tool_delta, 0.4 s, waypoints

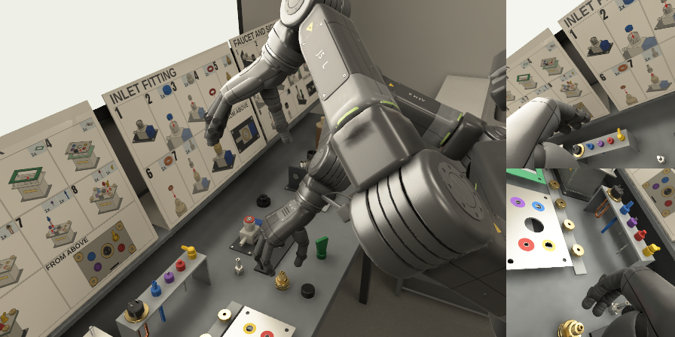R 26 579 600, 0 100 0, -97 0 -26, 43, tips 15 18 124, 24 75 125, 6 76 125, -10 40 66, -22 39 59. L -22 288 601, 0 100 0, 97 0 -23, 96, tips 15 12 123, 21 -106 124, 4 -106 125, -13 -107 122, -28 -104 102. Base. Camera 638, -3 51 86, 100 6 0

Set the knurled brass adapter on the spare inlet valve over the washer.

R500503541500500501501t500500500i500500500m500500500r500500499l501500500 L500500500500500500500 B500500500
